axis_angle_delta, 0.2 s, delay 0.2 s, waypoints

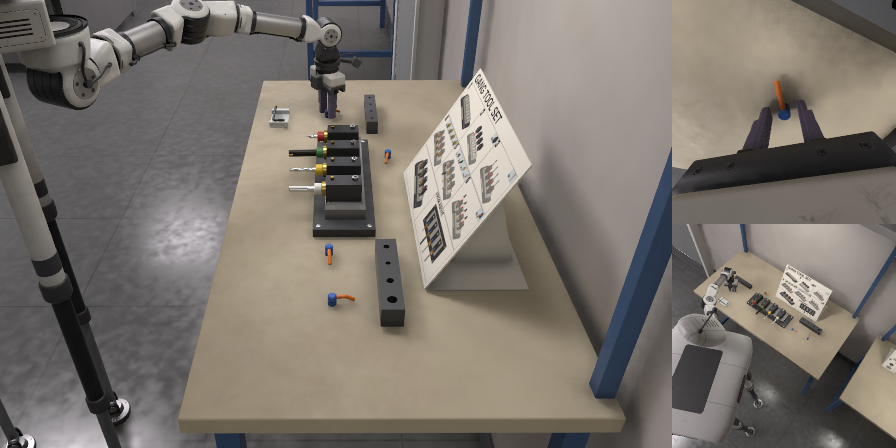R 893 188 878, -1 0 -100, 12 -99 0, 36. Base. Camera 221 -1259 1610, 35 74 -57, 90 -44 0

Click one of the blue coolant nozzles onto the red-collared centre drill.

position: 0.0 0.0 0.0; rotation: -0.61 -0.19 -0.77 0.5; gripper: 0.2
base: 0.0 0.0 0.0
